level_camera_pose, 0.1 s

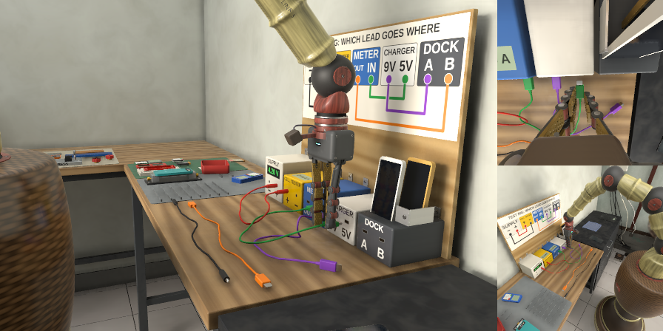R 158 266 786, 0 100 0, 38 0 -92, 16. Base. Camera 328, 0 20 98, 100 0 0
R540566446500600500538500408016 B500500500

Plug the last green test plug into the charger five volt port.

R540566446501600500538500408000
